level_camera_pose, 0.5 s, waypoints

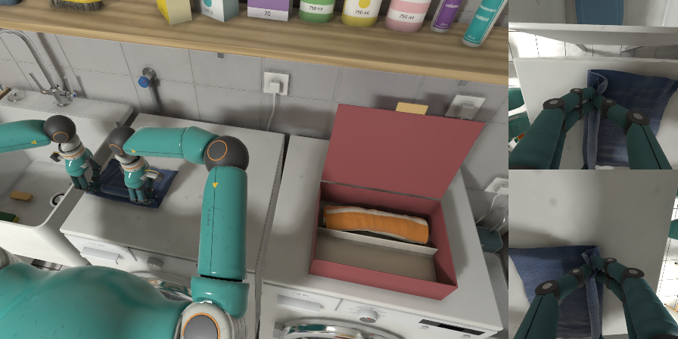R -324 790 560, 0 100 -2, -24 -2 -97, 0, tips 0 -10 145, 12 5 147, -12 8 147. L -500 789 602, -1 100 -1, 23 2 97, 0, tips 0 8 145, 12 -5 147, -12 -5 146. Base. Camera 835, 0 76 65, 100 0 0
R419697390500600498476498403000t500500500i500500500m500500500 L375697401499600499523502597000t500500500i500500500m500500500 B500500500

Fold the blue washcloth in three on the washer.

R421700400500600498476498403040t500481500i500522500m500519500 L377699410499600498524502597040t500521501i500477499m500478501
